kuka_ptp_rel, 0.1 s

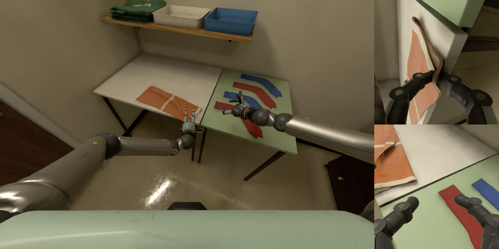R joints 62 64 -90 105 -2 -18 152, 678 -234 907, 80 39 -45, 53 -81 25, 50, tips 0 -35 145, 23 102 130, 0 33 146, -23 102 129. L joints 55 14 -109 77 31 -58 80, 666 -22 764, 90 -10 -43, -43 1 -90, 0, tips 0 10 146, 23 -90 139, 0 -6 148, -23 -95 136. Torso joints 721. Base. Head 0 53. Camera 129 -2 1440, 60 0 -80, 0 -100 0

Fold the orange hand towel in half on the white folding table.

R: GRIP(49.5)
L: PTP_REL {A1 0.17, A2 0.07, A3 -0.23, A4 0.27, A5 0.05, A6 -0.21, A7 0.12}
L: GRIP(0.2)
L: SET_index({index_x 0.0, index_y 1.0, index_z 1.3})
L: SET_ring({ring_x 0.0, ring_y 1.8, ring_z 0.5})
